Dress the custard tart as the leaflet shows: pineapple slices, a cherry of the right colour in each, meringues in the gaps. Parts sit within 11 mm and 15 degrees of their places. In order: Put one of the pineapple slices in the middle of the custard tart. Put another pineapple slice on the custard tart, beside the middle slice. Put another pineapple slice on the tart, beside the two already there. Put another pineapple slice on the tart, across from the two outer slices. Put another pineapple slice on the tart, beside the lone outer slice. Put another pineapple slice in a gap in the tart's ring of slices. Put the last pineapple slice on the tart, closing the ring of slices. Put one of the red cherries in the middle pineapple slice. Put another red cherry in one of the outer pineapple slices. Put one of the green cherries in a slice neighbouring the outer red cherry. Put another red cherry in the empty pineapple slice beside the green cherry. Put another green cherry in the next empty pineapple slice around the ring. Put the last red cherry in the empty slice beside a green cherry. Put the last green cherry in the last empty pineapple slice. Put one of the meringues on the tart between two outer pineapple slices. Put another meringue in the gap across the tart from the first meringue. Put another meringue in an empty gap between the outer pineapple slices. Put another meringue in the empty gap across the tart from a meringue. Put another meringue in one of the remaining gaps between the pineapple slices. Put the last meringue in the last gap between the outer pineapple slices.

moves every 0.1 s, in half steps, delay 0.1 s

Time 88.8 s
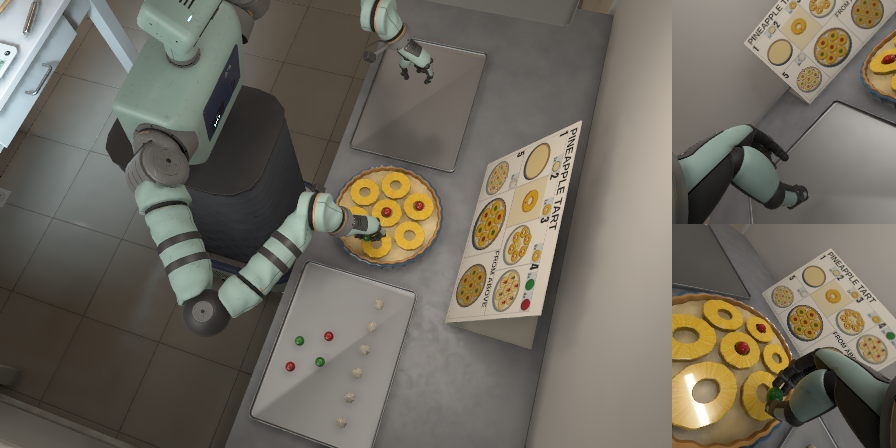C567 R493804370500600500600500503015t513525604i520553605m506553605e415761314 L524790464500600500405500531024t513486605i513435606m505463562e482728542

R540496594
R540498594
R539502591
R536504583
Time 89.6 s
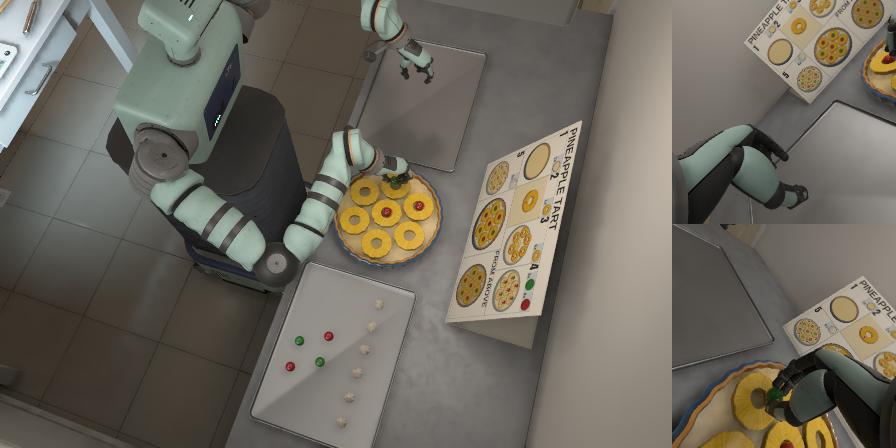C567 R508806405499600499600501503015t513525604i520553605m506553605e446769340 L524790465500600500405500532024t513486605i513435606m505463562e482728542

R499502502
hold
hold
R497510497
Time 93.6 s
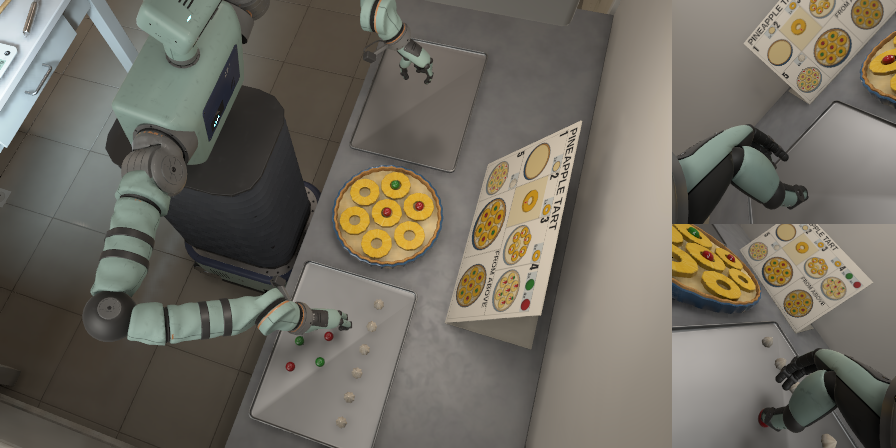C567 R470811317500600500600500499033t513516605i520563605m506562605e380738308 L524790464500600500405500532024t513486605i513435606m505463562e482728542

R491508485
hold
hold
hold
R499498502
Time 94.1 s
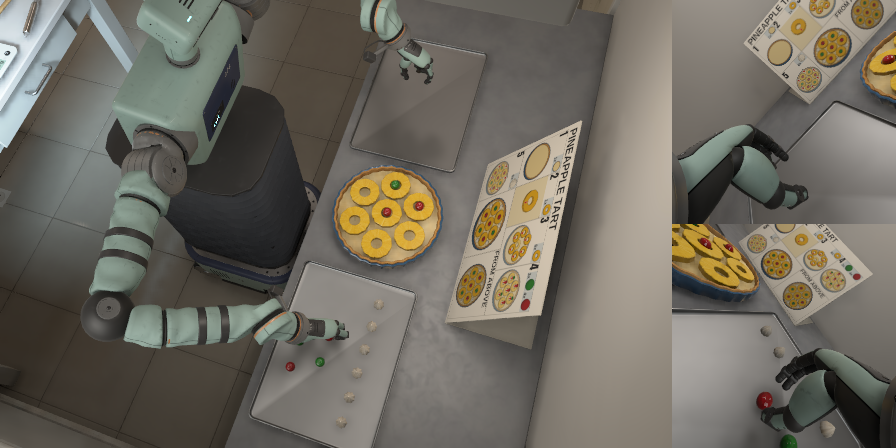C567 R469813314500600500600500499033t513516605i520563605m506562605e379738308 L524790464500600500405500532024t513486605i513435606m505463562e482728542

R499500502t500503500i500497500m500497500
R499510502t500505500i500495500m500495500
R499520502t500505500i500495500m500495500
R499522502t500505500i500495500m500495500
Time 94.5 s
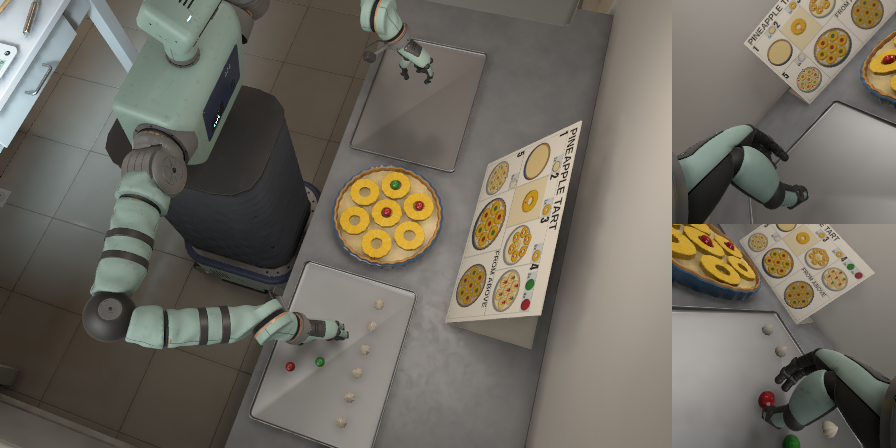C567 R469815314499600500600501499027t513519605i520559605m506559605e379739308 L524790464500600500405500532024t513486605i513435606m505463562e482728542

R499518502t500504500i500495500m500495500
R499508502t500504500i500495500m500495500
Rt500504500i500494500m500494500
Rt500504500i500494500m500494500
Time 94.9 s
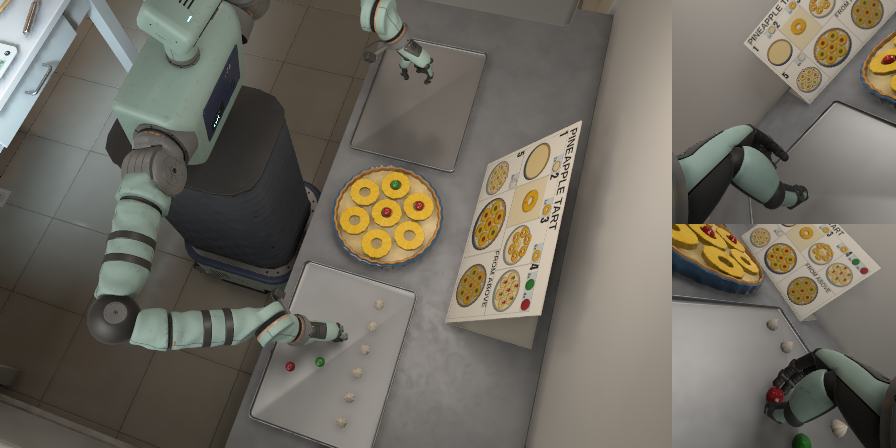C567 R469819314499600500600501499018t513524605i520554606m506554606e380742308 L524790464500600500405500532024t513486605i513435606m505463562e482728542

Rt500501499i500499499m500499499
Rt500505499i499499499m500499499
Rt500506498
Rt500507499i499497500m500497500
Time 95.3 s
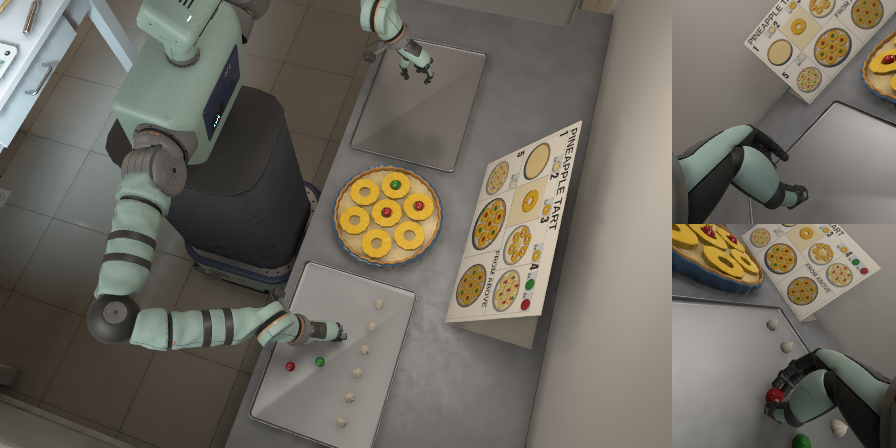C567 R469819314499600500600501499016t513524605i520553605m506552605e380742308 L524790464500600500405500532024t513486605i513435606m505463562e482728542

Rm500497499
hold
R499494502
R499482502
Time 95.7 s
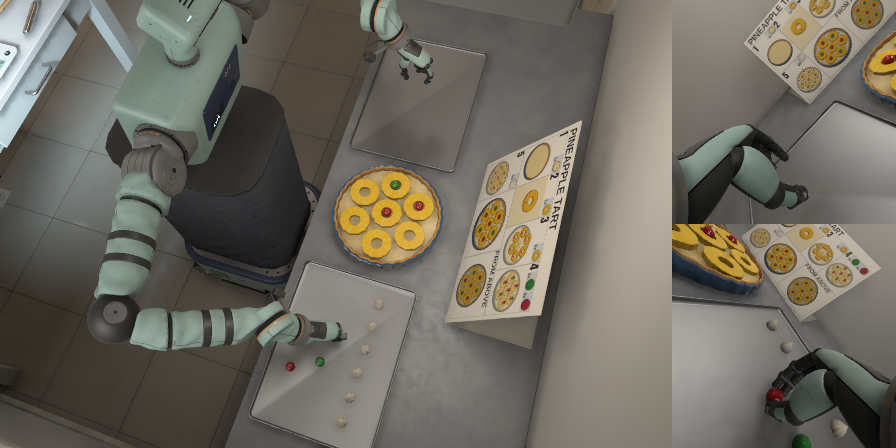C567 R469818314499600500600501499015t513525605i520552606m506552606e380742308 L524790464500600500405500532024t513486605i513435606m505463562e482728542

R498466506
R503456525
R511454550
R518460576500502500500
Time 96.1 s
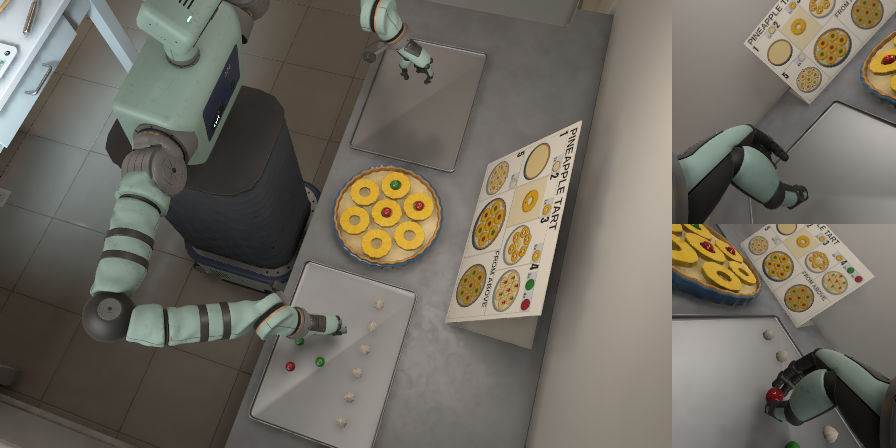C567 R469813316500600500600500499014t513525605i520552606m506552605e379739308 L524790464500600500405500532024t513486605i513435606m505463562e482728542

R523468596
R524476604
R524482607501500498500
R524484607501502498500
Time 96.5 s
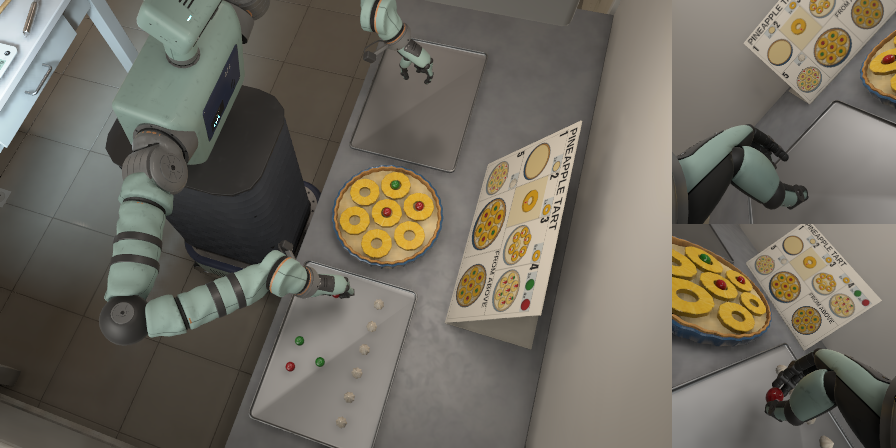C567 R475806338500600500600500498014t513525605i520552606m506552605e385743307 L524790464500600500405500531024t513486605i513435606m505463562e482728542

R524486607
R524490607e590554516
R524492607e599548527
R524494607500502500500
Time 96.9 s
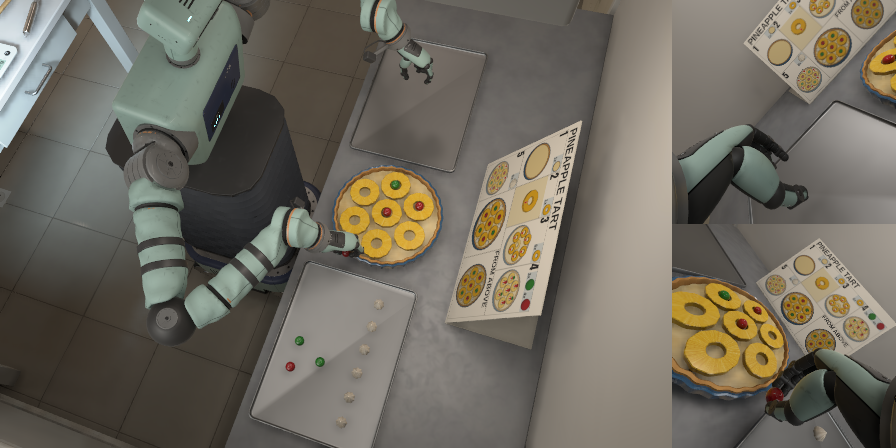C567 R480804362500600500600500497014t513525605i520552606m506552605e401756309 L524790464500600500405500531024t513486605i513435606m505463562e482728542

R524496607
R524498607
R524502604
R518504595
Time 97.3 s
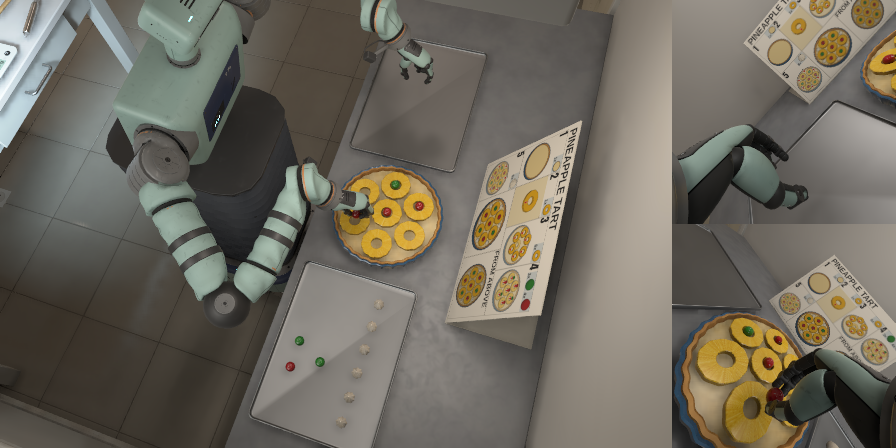C567 R486804385500600500600500496014t513525605i520552606m506552605e424765319 L524790464500600500405500531024t513486605i513435606m505463562e482728542

R515508579500502500500
R512512558
R507514536
R500508516
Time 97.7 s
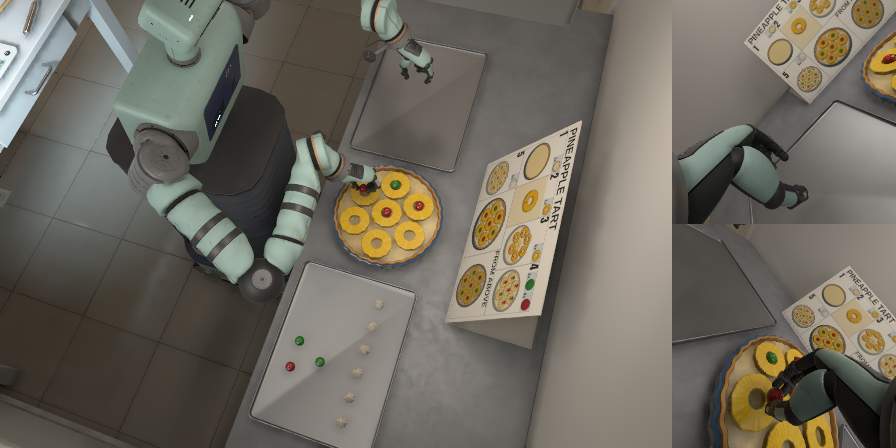C567 R490807401500600500600500495014t513525605i520552606m506552605e439770332 L524790465500600500405500532024t513486605i513435606m505463562e482728542

R497500503501500498500
hold
hold
R497512497t502506499i500497499
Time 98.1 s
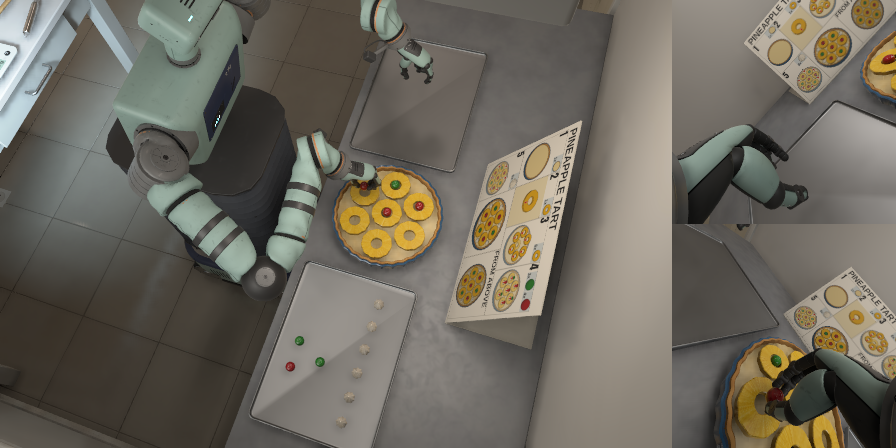C567 R490807402500600500600500495014t513525605i520552606m506552605e440771334 L524790465500600500405500532024t513486605i513435606m505463562e482728542

R498524496
R500522497
R498516499
R497508500
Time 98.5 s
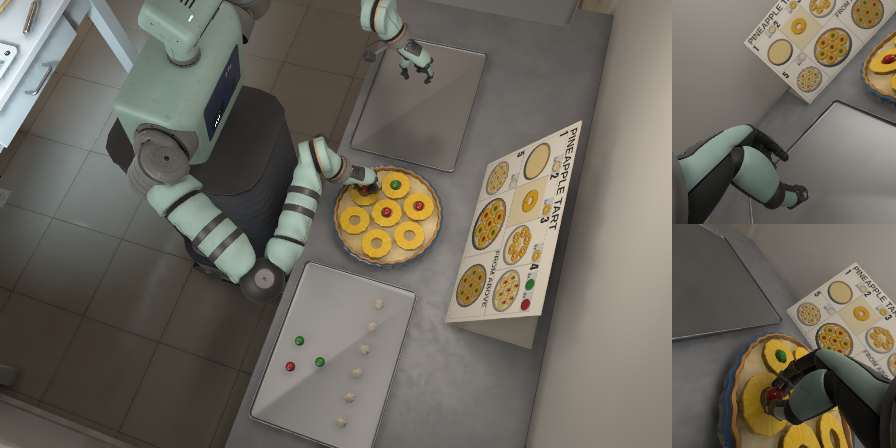C567 R490812402500600500600500495014t514525605i520552606m506551605e438774333 L524790465500600500405500532024t513486605i513435606m505463562e482728542

hold
hold
R497498500t500504499i500498499m500498500
R497500500t500501500i500499500m500499500
Rt500499500i500501500m500501500
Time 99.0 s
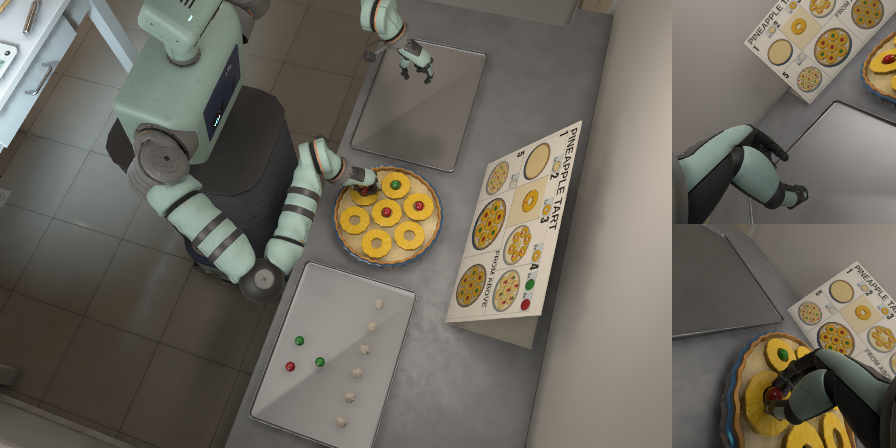C567 R490813402500600500600500495014t514525605i520552606m506552606e438775334 L524790465500600500405500532024t513486605i513435606m505463562e482728542

Rt500498500i500501500
Rt500498500i500502500m500502500
R498496499t500497500i500503500m500503500
R497482500t500493500i500507500m500506500
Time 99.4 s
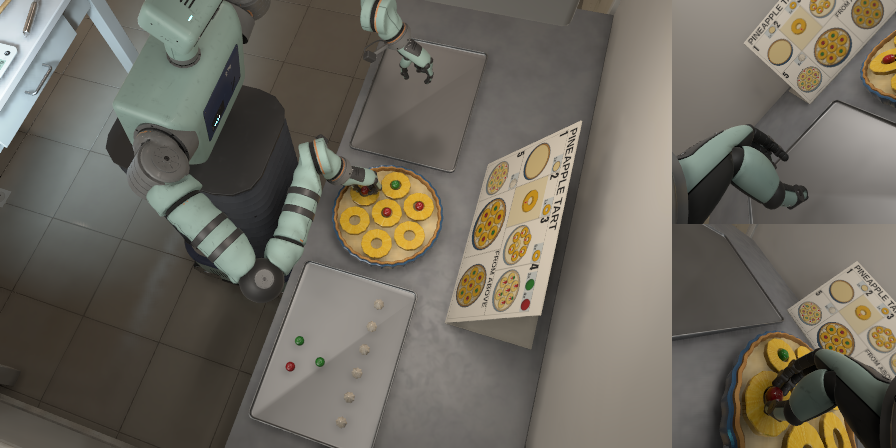C567 R490813402500600500600500495017t514524605i521554606m506553606e438775334 L524790465500600500405500532024t513486605i513435606m505463562e482728542

R495468496t500491499i499509499m500509499
R488462477500502500500t499494499i499507499
R478464451500504500500i500503500
R467472427500504500500t499500500
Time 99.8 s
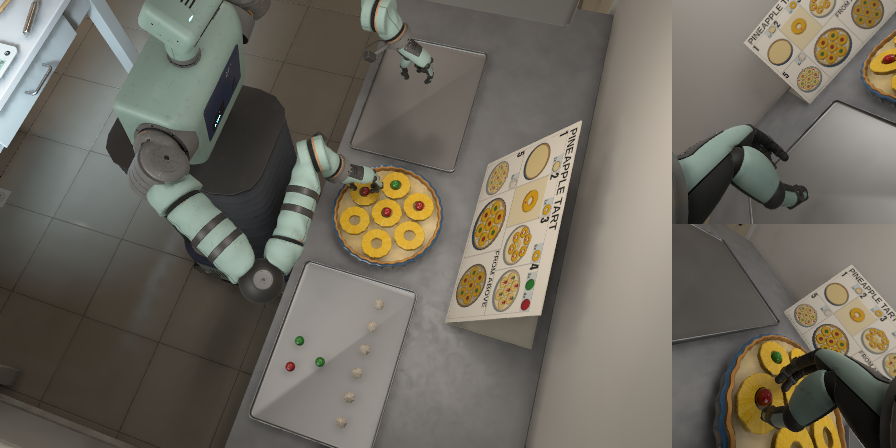C567 R489808400500600500600500494032t513516604i520562605m506561605e438771331 L524790465499600500405500532024t513486605i513435606m505463562e482728542

R459482410500506500500
R459490405500506500500
R459494405499506502500
R459496405499506502500
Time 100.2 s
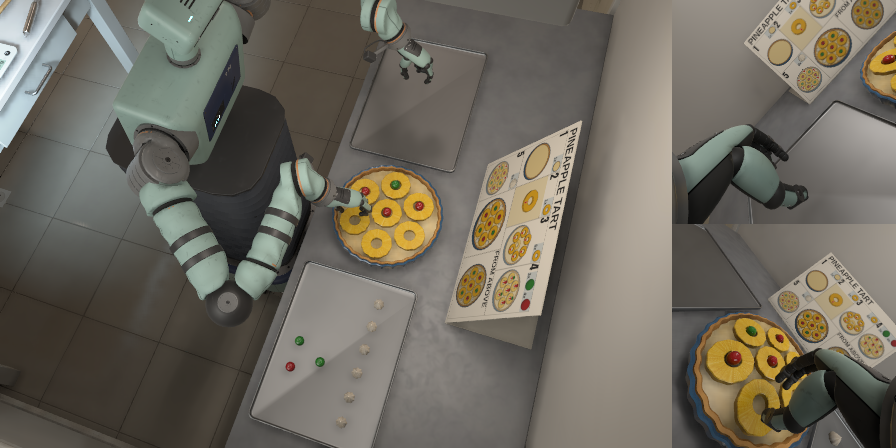C567 R482804382501600501600500490034t513516604i520562606m506563605e422765318 L524790464500600500405500532024t513486605i513435606m505463562e482728542

R459498405
R458500406500504500500
R456502405500506500500
R456504405499506502500
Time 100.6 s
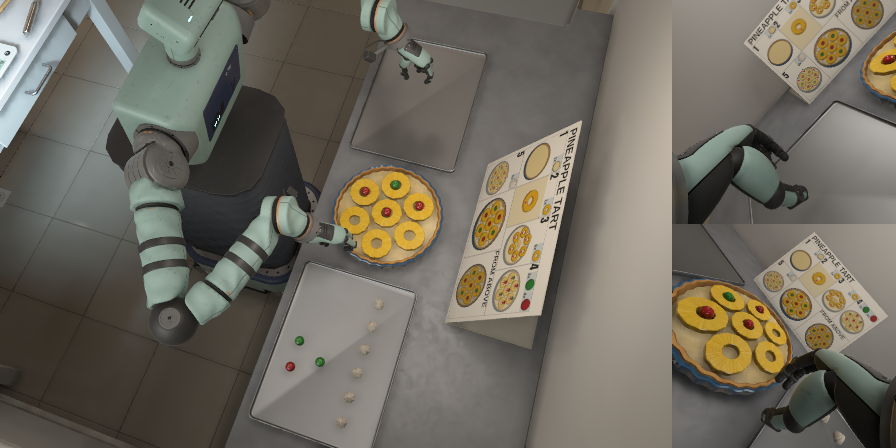C567 R473804361500600500599500487034t512516604i520562606m506563605e399754308 L524790464500600500405500532024t513486605i513435606m505463562e482728542

R459506405499506502500
R460506406500506500500
R459506408500506500500
R458510406500506500500
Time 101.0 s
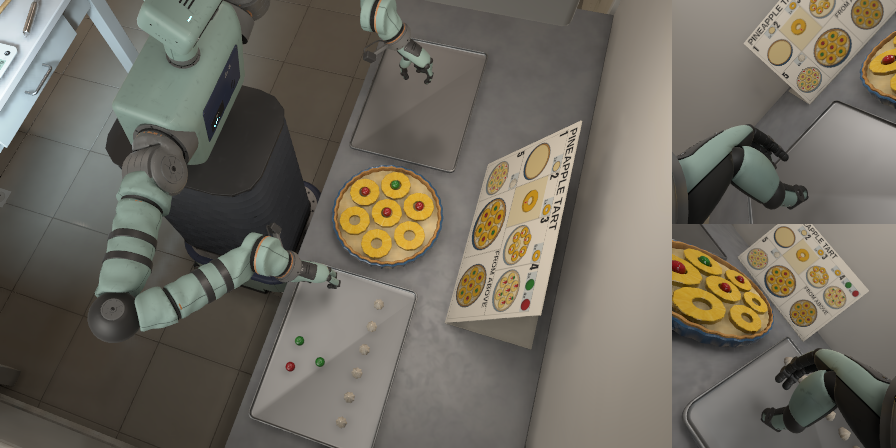C567 R465806342500600500599500483034t512516604i520562606m506563605e380737308 L524790464500600500405500532024t513486605i513435606m505463562e482728542

R459512408500506500500
R464514417500506500500
R469516431
R475518451498502499500
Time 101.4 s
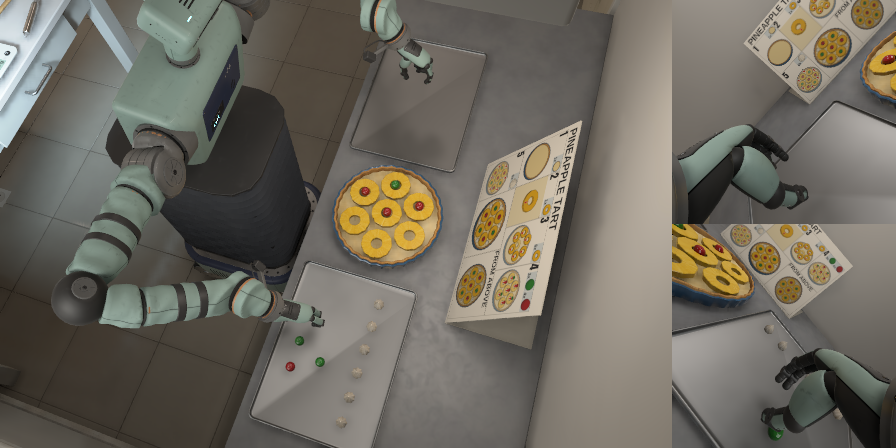C567 R455809319500600500598500478034t512516604i520562606m506563605e372723312 L524790464500600500405500532024t513486605i513435606m505463562e482728542

R484516469498504499500
R493508487
R497502497
R497498503
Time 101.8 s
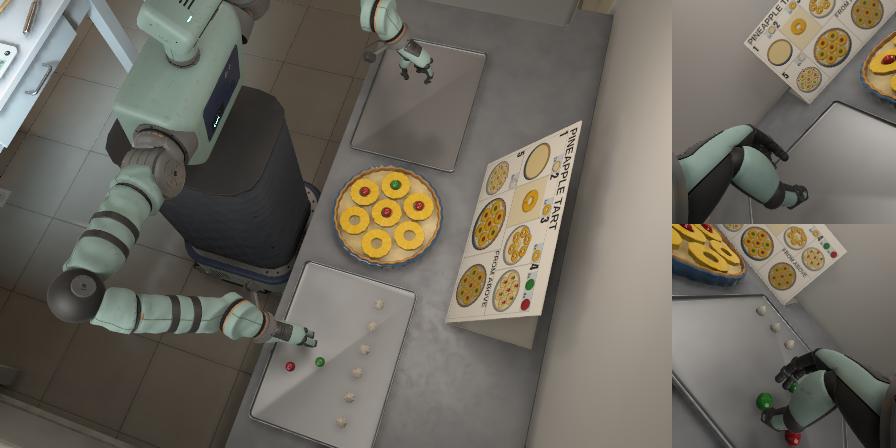C567 R452813311500600500597500477034t512516604i520562606m506563605e372722313 L524790464500600500405500532024t513486605i513435606m505463562e482728542

hold
R497498503t500503500i500496500m499498501
R499510502t500505500i500494500m499496501
R499522502t500505500i500494500m500495500
